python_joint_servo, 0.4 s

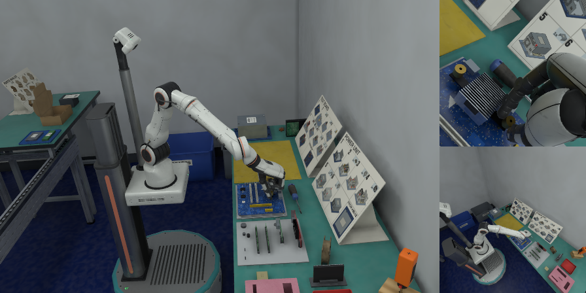R joints 37 20 99 29 52 -94, 610 -267 53, 0 -1 -100, 96 28 -1, 0, tips 7 55 176, 36 77 177, 9 64 99, -14 59 88, -31 58 79. Torso joints 429. Base. Camera 514 -1717 1048, -7 89 -46, 100 3 -9
arm.servo_j([0.645, 0.351, 1.731, 0.499, 0.913, -1.639])
arm.gripper.move(0.000)
arm.move_thumb(0.007, 0.055, 0.176)
arm.move_index(0.036, 0.077, 0.177)
arm.move_middle(0.009, 0.064, 0.099)
arm.move_ring(-0.014, 0.059, 0.088)
arm.move_little(-0.031, 0.058, 0.079)
torso.move(0.429)
base.move(0.000, 0.000, 0.000)

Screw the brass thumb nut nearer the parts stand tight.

arm.servo_j([0.644, 0.350, 1.732, 0.498, 0.913, -1.640])
arm.move_thumb(0.018, 0.062, 0.176)
arm.move_index(0.032, 0.070, 0.175)
arm.move_middle(0.009, 0.063, 0.099)
arm.move_little(-0.030, 0.058, 0.079)
